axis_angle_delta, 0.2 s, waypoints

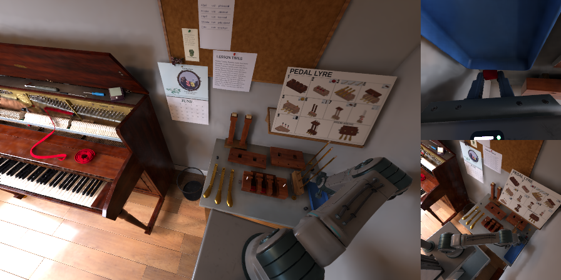R 629 -361 31, 70 -22 -69, 12 98 -19, 27. Base. Camera -2 171 920, 62 18 -76, 28 -96 0

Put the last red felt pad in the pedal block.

position: -1.7 0.5 1.9; rotation: 0.97 0.03 -0.24 0.2; gripper: 2.3
base: 0.0 0.0 0.0
